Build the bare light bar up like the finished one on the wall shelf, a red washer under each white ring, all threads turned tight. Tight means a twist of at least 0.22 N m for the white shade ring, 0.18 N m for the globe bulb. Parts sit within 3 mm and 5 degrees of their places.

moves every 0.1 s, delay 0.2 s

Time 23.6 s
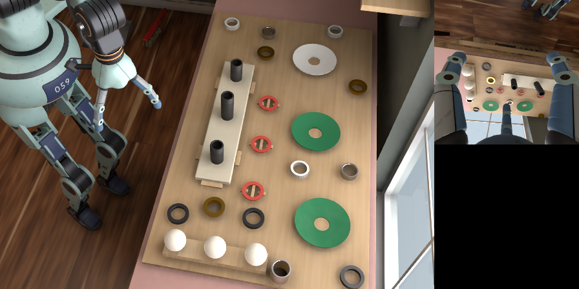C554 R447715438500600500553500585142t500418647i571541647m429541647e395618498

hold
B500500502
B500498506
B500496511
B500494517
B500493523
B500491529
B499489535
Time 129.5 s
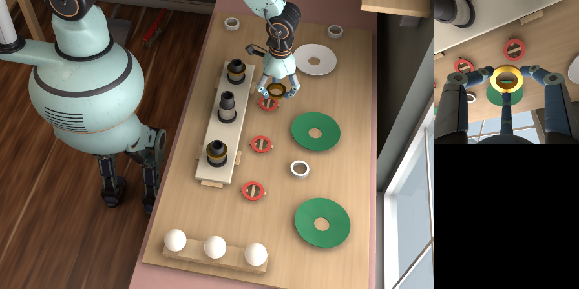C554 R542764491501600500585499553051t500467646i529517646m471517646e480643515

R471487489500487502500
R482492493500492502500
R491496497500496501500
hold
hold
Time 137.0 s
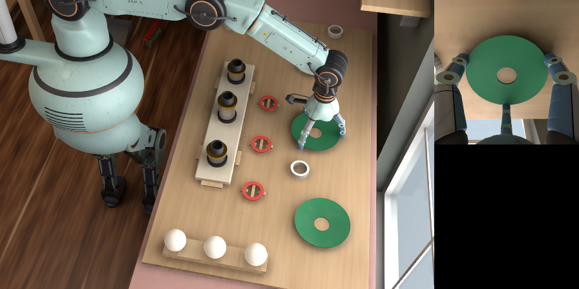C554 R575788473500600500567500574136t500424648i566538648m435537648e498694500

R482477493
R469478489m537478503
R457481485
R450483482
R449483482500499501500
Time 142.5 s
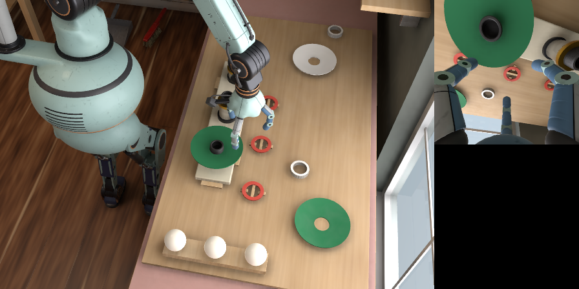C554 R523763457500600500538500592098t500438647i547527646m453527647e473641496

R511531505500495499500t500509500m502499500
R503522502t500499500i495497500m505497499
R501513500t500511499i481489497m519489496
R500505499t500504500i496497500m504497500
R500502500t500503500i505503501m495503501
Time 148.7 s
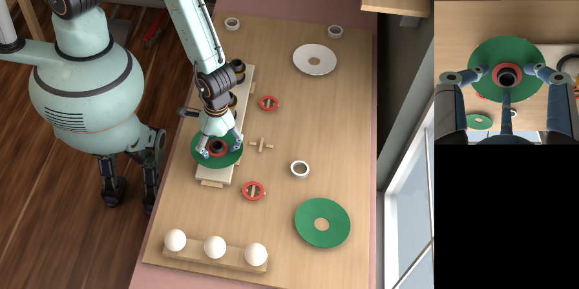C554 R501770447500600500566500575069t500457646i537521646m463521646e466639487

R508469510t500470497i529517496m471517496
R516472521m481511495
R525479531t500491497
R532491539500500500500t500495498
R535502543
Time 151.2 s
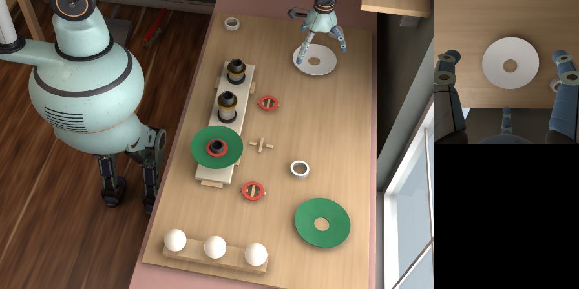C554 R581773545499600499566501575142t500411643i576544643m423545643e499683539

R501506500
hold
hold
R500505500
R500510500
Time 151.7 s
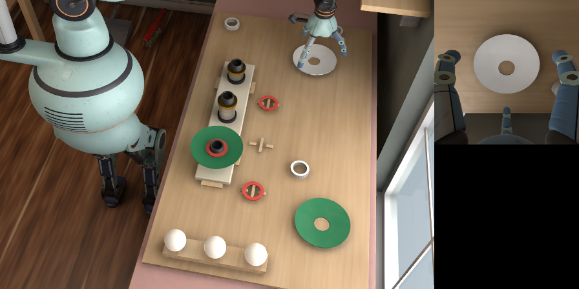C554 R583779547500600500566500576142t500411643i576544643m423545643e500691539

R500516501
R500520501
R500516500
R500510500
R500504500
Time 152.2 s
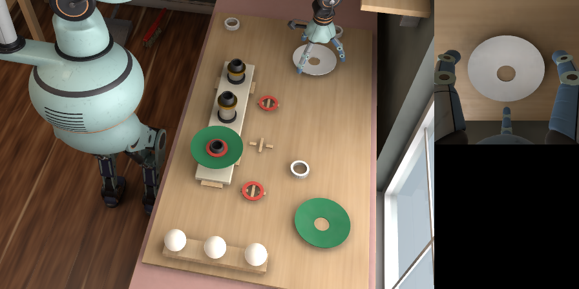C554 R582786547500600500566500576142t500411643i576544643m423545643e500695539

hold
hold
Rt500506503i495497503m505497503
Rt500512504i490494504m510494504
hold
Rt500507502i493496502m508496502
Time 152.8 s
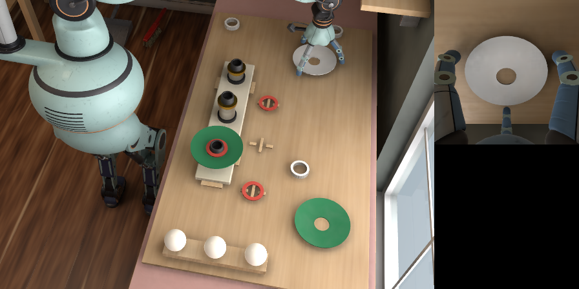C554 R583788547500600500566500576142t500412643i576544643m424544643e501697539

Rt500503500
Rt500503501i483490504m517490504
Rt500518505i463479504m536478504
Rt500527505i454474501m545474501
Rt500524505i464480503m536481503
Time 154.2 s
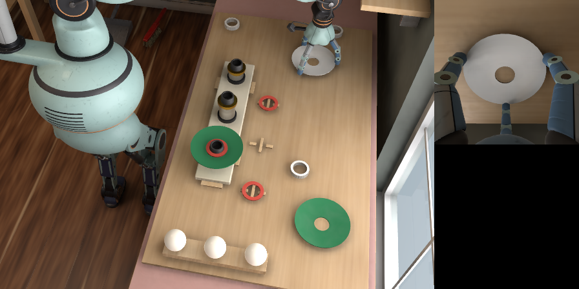C554 R582787547500600500566500576137t500420646i566536648m435536648e501696539

R468480474i481488503m518490503
R462479468t500511503i482489503m517491503
R458478465t500510503i484489503m516492503
R456478463i484490503m514492503
R456478463t500511504i485491504
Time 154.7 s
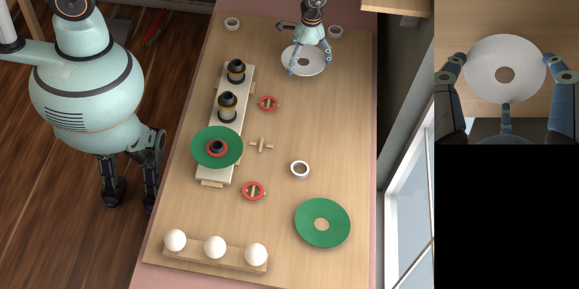C554 R570778537501600500565499576136t500420646i566535647m435535648e495670536

R457478464m513492503
R456478464t500512504
R456478464t500516503i480487503m518489503
R456478463t500519504i476484503m523487503
R457478464t500520504i474483503m524486503
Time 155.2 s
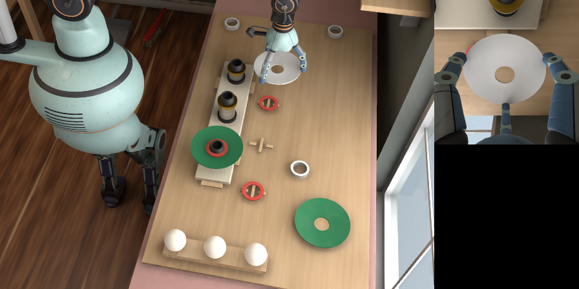C554 R546766517501600500566499576137t500419647i566535648m435535648e482645528

R457478463t500519504i476484503m523487503
R458479463t500516504i478485503m520488503
R461482467499501502500t501515504i480486503m518489503
R465486471t501514503i481487503m517489503
R474499478t501513503i482488503m516490503
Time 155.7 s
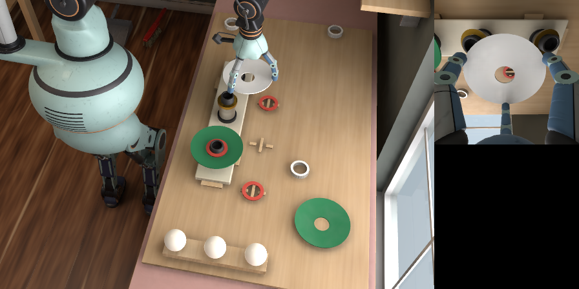C554 R522754497501600501566499576136t500419646i566535648m435535648e466629520

R484512485t501514504i483488503m515491503
R492516492t501514504i485489503
R497512497t501514504m514492503
R500506500t501515504i486489503m513492503
Rt501515504
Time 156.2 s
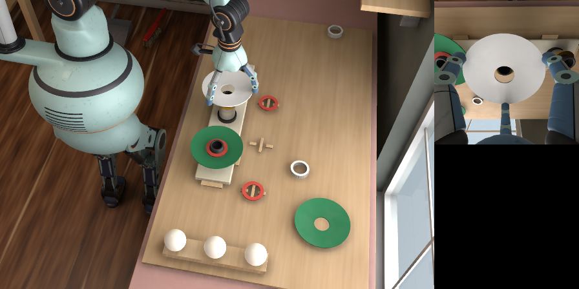C554 R510755487500600500566500575137t500419646i566534648m435534648e461626515

R500500500t501515504
Rt501515504
R500500500
R501503500
R501508500
R501510500
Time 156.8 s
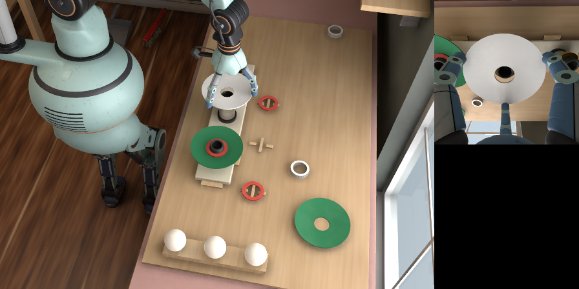C554 R510757487499600500566501575137t500419646i566534648m435534648e462627515

R500511501
R499511501
R500511500t501516504i486488503m513491503
R500508499
R500504500t501511503i489491502m509493502
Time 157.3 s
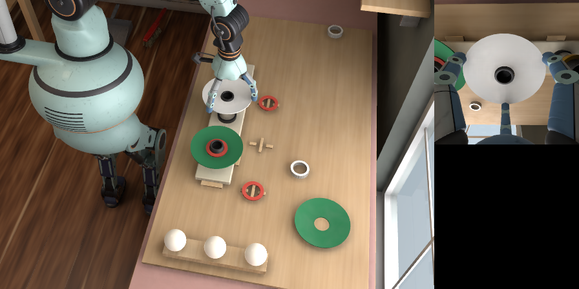C554 R510763487499600500566501575137t500419646i566534648m435534648e466629514

R500501500t500504501i496497501m503498501
Rt500499500i501501500m499501500
Rt500497500i502502501m497502501
Rt500495499i504502500m496502500
Ri505505498m495505498
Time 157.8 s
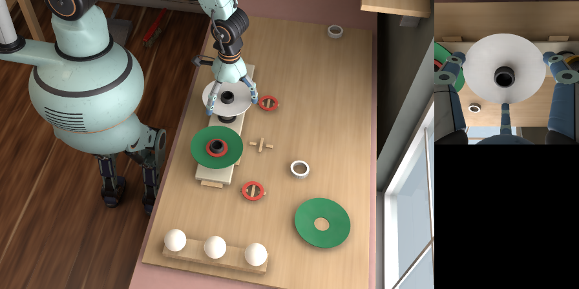C554 R510765487499600500566501575140t500417646i568535647m433535648e467631513

Rt500499500
Rt500501500i502504498m497504498
Rt500502500i501503499m498503499
hold
hold
hold
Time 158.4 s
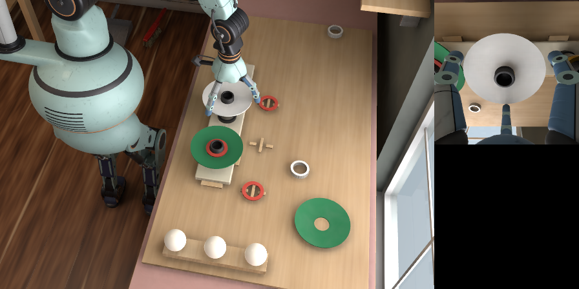C554 R510764487499600500566501575142t500415645i573542645m427542646e467631513

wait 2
R500494500t500514502i490495502m512493501
R502487501500503500500t500516501
R508481504500512499500t500514501i489494501m511494500
R516479507500523500500t500494500i490494500m510495500
R524485510500534500500i491494500m510494500
R530494513500542500500i491494500m510494500
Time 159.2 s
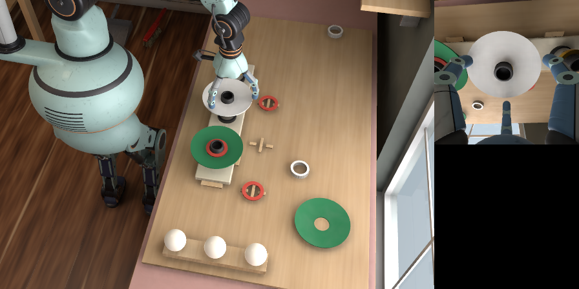C554 R511759488500600500572500569126t500430646i563537647m439535647e465628515

R532501514501545500500i490494500m510494500
R532504514501546499500i490495500m510494500
R532508514500547499500i490495500m510494500
R531513514500546499500i490494500m504498500
R530525513501542499500i496498500m504498500
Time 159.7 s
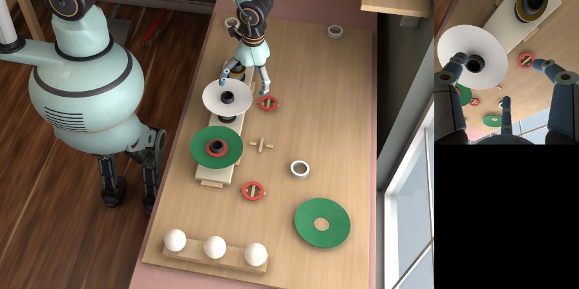C554 R527756494500600500600500501110t500420647i549528647m453527647e470632518

R526537510501537499500i496497500m503498500
R515541506500523499500t500512501i495497499m506496499
R506538503500510499500t500525502i480489496m520489496
R501527501t500517500i499499500m501500500
R500517500t500515499i504502501
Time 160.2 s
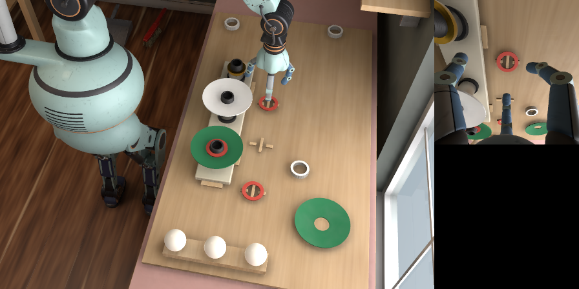C554 R541771500499600500577500437096t500423647i539523647m461522647e483646519

Rt500511498
R500502500t500512499
Rt500505500i493496499m506496499
Rt500515498i477487493m522487494
Rt500504499i497498499m503498499
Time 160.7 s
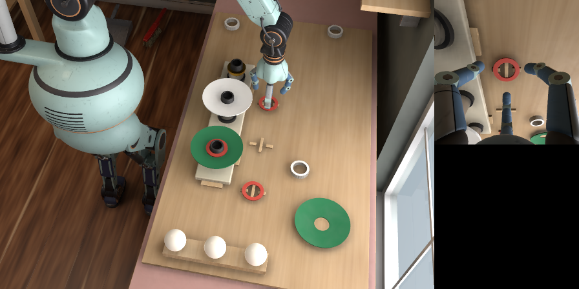C554 R541779501500600500576500435076t500448647i538522647m463522646e487652519

R500504499t500501500i508505501m492505501
R499510499m486508503
R500516499500501500500
R500519499
R500515499
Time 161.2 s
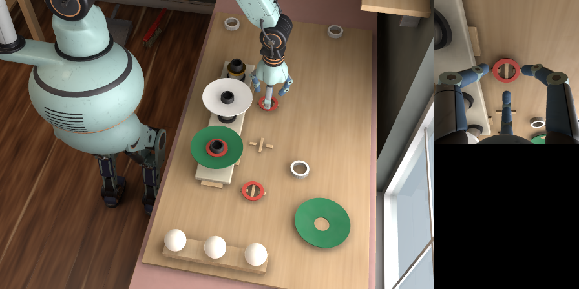C554 R541782500500600500576500435067t500456646i535520646m465520646e487653518

R500509500
R500504500
hold
hold
Rt500506500i495497500m505497500
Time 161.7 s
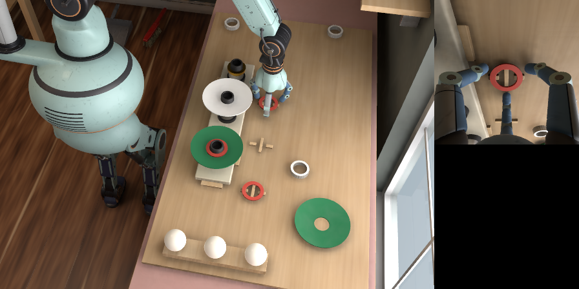C554 R541788500500600500575500434072t500456647i538522646m462522647e490657518

Rt500503500i496497500
Rt500514497i482490495m518489495
Rt500505500i496498500m504497500
Rt500500501i501500501m499501501
Rt500511497i487492496m513492496
Rt500523492i471483487m529483487
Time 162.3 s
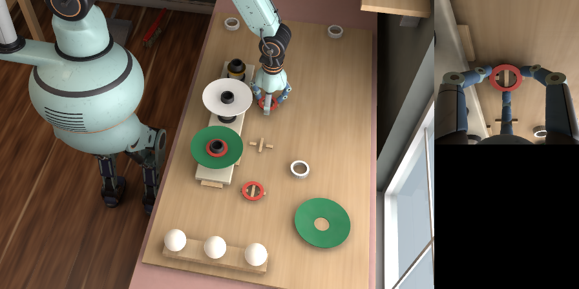C554 R541788500500600500575500434055t500462646i530518645m470517645e490657518

Rt500529488i465480481m535480481
Rt500526490i470481484m530483484
Rt500524491i473481486m526485487
Rt500521493i476482488m524486489
Rt500520493i477483489m522486490
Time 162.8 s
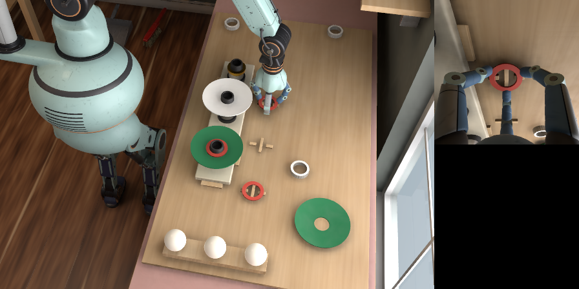C554 R541788500500600500575500434052t500464646i528518646m472517646e490657518

Rt500519494i478483490m521487491
R500499500i479484490m520487491
R500494500t500519494m520488491
R500487500
R500476500
R499466500500499500500
R496455499500494501500i480484491m520488492
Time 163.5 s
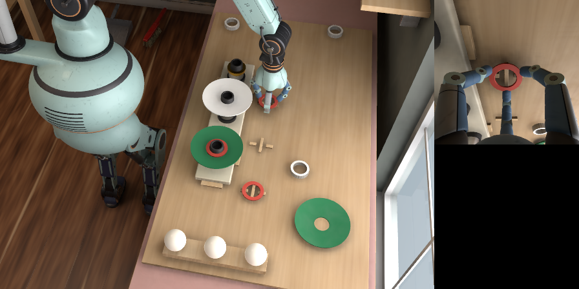C554 R541785500500600500575500434052t500463646i529517646m472516646e489655518

R491451496500487501500
R482457492500476500500
R475466489500465500500
R471477488500459501500
R470486487500458501500
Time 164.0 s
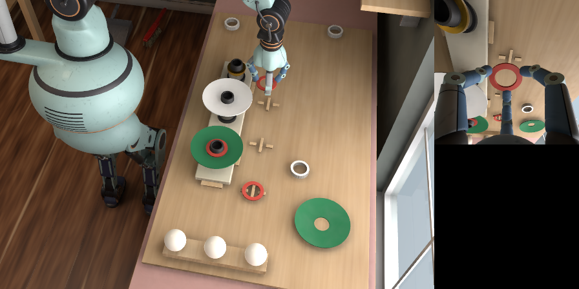C554 R537763498501600500587500451053t500463646i529517646m472517646e478640519

R470492487500458501500
R470495487499457500500
R471496487499457500500i480483490m518487492
R471497488500459501500
R476503490500466501500
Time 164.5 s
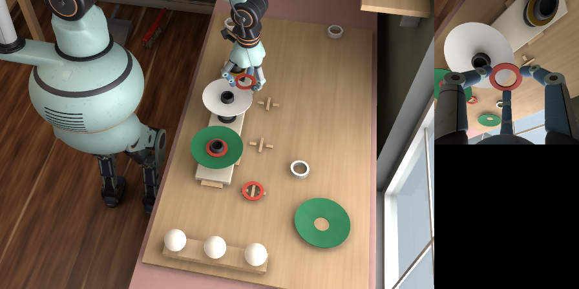C554 R521755491501600500596499527053t500463646i529517646m472517646e466629517

R482510492500473500500
R490512495499484500500
R496510498499494501500
R499505500
R500501500500500500500
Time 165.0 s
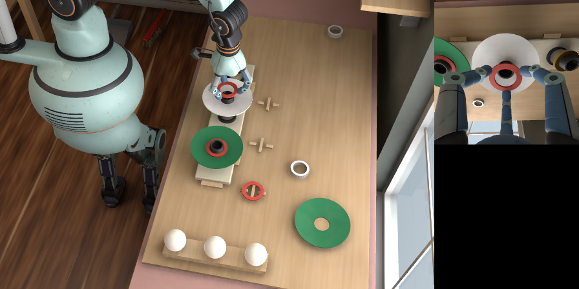C554 R509758487500600500567499574053t500463646i530517646m472516646e462627514

R500500500
hold
R500501501
R501505501
R502509501
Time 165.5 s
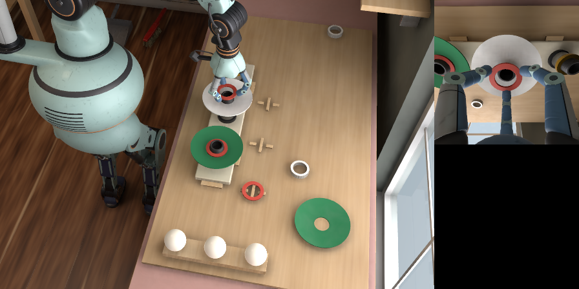C554 R509759486500600500566500575053t500463646i530517646m472516646e463628514

R502510500
R501509500
R500507500i480482490
R500504500t500515496i484487493m514490495
Rt500505499i495495499m505497499
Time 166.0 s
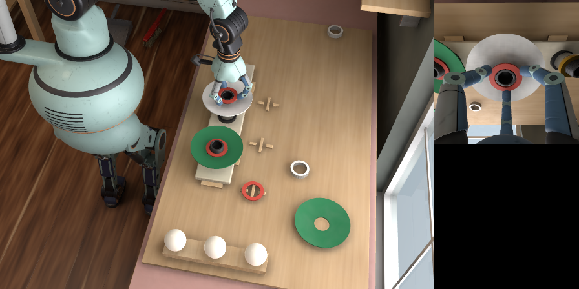C554 R510764487500600500566500575053t500463646i530517646m472516646e466630513

Rt500499500i501501500m499501500
R500499500t500497500i503502500m497502500
Rt500496500i504503500m496502500
Rt500495500i505504500m493504500
Rt500497500i504503500
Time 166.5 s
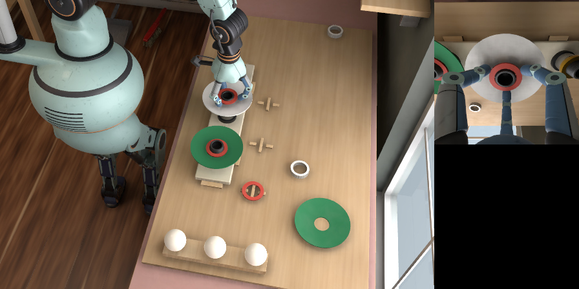C554 R510764487500600500566500575057t500460646i532518646m470517646e467630513

R500499500t500496500i506503500m493504500
R501491499t500486500i515508500m485509500
R502483497t500474500i524514500m476514500
R506476490499498498500t500476500i524514500m476514500
R513474482497497497500t500485500
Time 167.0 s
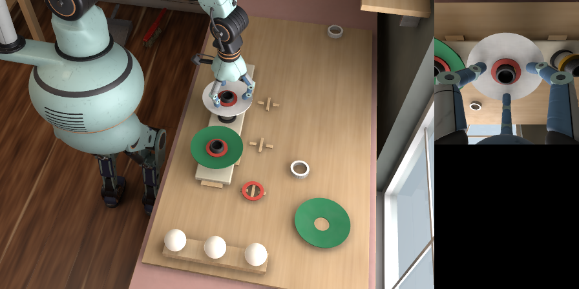C554 R510761486500600500566500575086t500448647i544525647m457525647e466630513

R522483470495495495500t500492500
R530495459494493493500
R534503453493492492500
R535506451492492492500
R536507451491492492500
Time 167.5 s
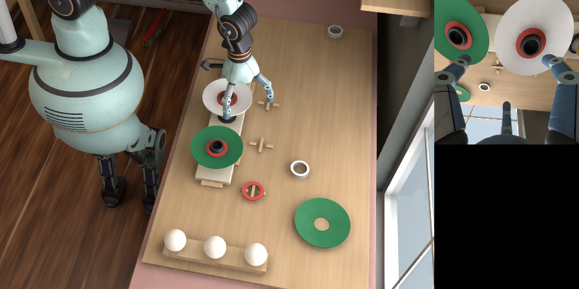C554 R519753474508600494560500580131t500426647i564537647m437537646e463628510

R536507451491491492500
R535507452491491492500
R536508451490492492500
R536508452490493492500
R536508450490492492500
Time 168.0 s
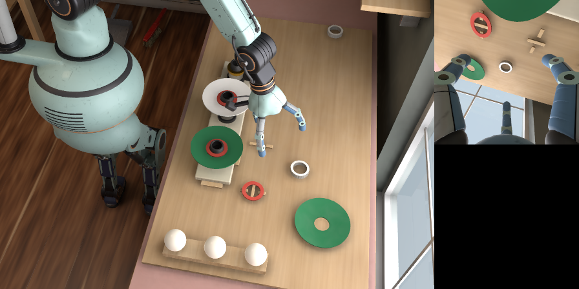C554 R540757444524595481545506589132t500425647i564537646m436537646e472639497

R535508451490492492500
R535507452489493493500
R535507452489493493500
R536508451489493493500
R535508452489493493500
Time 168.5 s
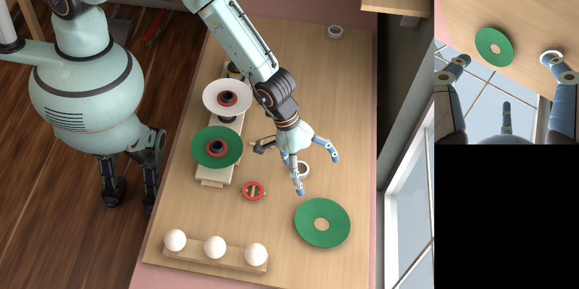C554 R560760417539587469534518592132t500425647i564537646m436537646e479656484

R534508455489493493500
R530508461490495494500
R523507470492496496500
R514508482495498497500
R506509493
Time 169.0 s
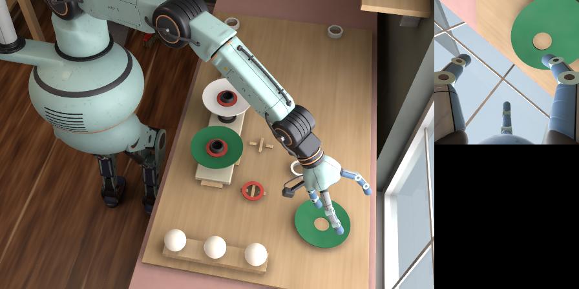C554 R578764393551576460525532592132t500425647i564537646m436537646e483683471

R502506499
R501503500499500499500
hold
hold
R500506500
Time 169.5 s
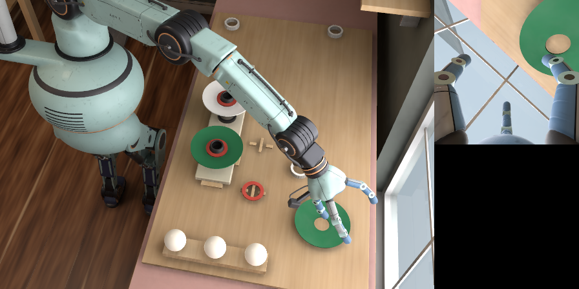C554 R580767390554573458525534591132t500425647i564537646m436537646e483693469

R500512500
R500517500
R500518500
R499516501
R500513502
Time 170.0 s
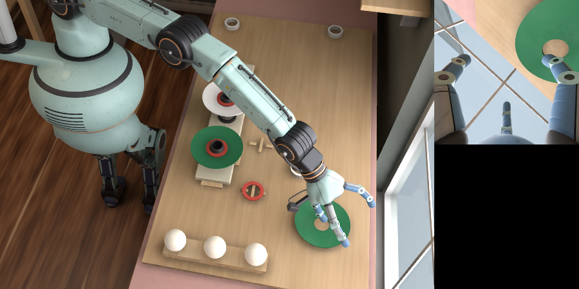C554 R580771390554573458525534591132t500425647i564537646m436537646e483697469

R504508507
R507503514500500501500
R510501520501500501500
R511501522
R512501524501500501500i501503500
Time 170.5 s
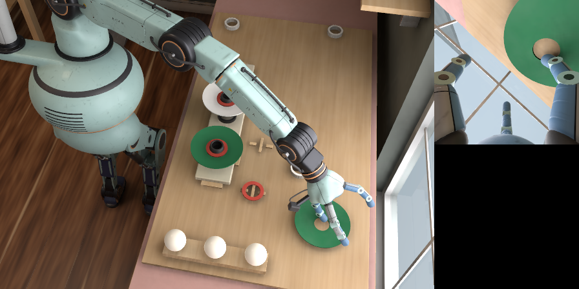C554 R582777394553574458524534591131t500425647i564535647m436537646e485700470

R512501524
R512501524
R512501524501500501500
R512501524i502504499
R512501523
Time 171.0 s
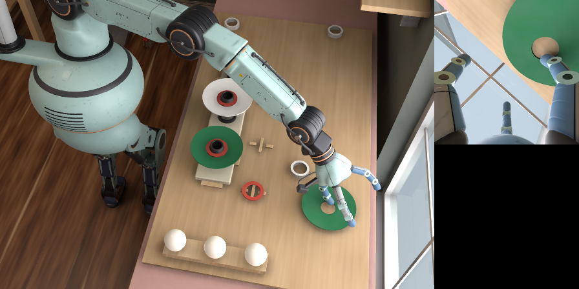C554 R588777407552575459524533591131t500425647i563535647m436537646e489697477

R512501524501500500500
R512501524501500501500i502504499
R512502524
R512502524501500501500i502504499
R512502524
